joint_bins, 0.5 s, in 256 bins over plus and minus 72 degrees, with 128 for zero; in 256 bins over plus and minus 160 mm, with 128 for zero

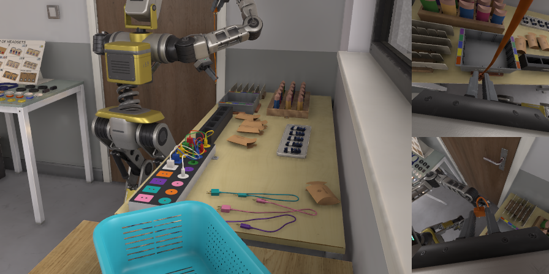R joints 112 51 -54 92 -65 101 -1, 413 -193 1239, 34 54 -77, 85 -53 0, 22. L joints 80 7 -86 79 -82 49 -24, 448 -177 888, -2 -71 -71, -100 0 3, 11. Torso joints 333. Base. Camera -1482 -1019 1320, 85 40 -34, 42 -91 0

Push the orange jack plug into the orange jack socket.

128 128 128 128 128 128 128 0 128 128 128 128 127 127 129 0 128 12 121 142
